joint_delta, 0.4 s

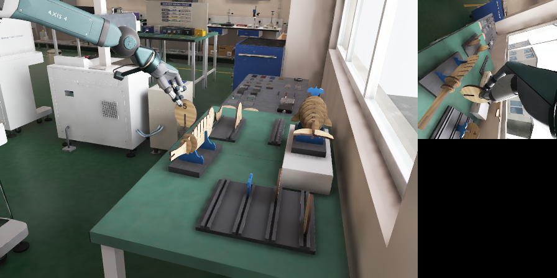R joints -80 39 73 18 -42, 199 730 253, 46 25 -85, -39 92 6, 0, tips 15 38 125, 16 55 126, 7 45 64. Torso joints 649. Base. Camera 942 138 541, -66 64 -40, 68 73 3

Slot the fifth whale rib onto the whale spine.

R466611350512511500t501509497i501491497m500500500 B500500500
